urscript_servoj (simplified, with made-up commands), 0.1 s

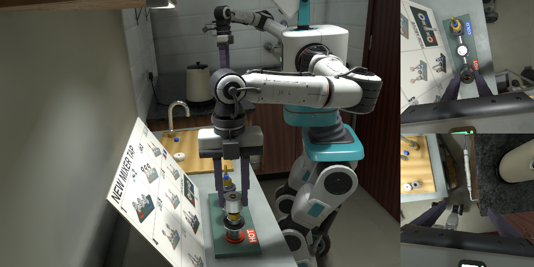R joints 120 53 -97 109 -67 100 -123, 400 -241 1070, 0 0 -100, 0 -100 0, 128. L joints 96 102 -84 80 87 -101 -104, 270 680 961, 0 0 -100, -99 -16 0, 40. Torso joints 343. Base. Camera 188 1274 1367, 22 -90 -37, -98 -20 -9
right: servoj([2.0962, 0.9282, -1.6870, 1.9081, -1.1710, 1.7539, -2.1419])
right: rq_move(0)
left: servoj([1.6703, 1.7799, -1.4736, 1.3906, 1.5175, -1.7560, -1.8071])
left: rq_move(175)
set_torso([0.343])
set_base([0.000, 0.000, 0.0000])

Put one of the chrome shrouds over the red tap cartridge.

left: servoj([1.6471, 1.7922, -1.5144, 1.4022, 1.5353, -1.6919, -1.8045])
left: rq_move(184)
